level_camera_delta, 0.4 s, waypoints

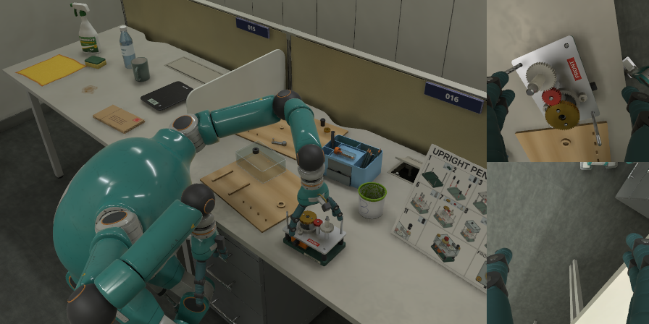R -147 970 874, 0 100 0, 28 0 96, 126, tips 0 -75 146, 12 74 147, -12 74 147. L 129 1068 1139, 6 100 1, -93 6 -37, 126, tips 0 73 145, 12 -74 146, -12 -71 147. Base. Camera 1196, -4 59 81, 100 7 0

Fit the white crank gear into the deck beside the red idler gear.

R501500500 L501467513500499499500t500500500i500486492m500500500 B500500500
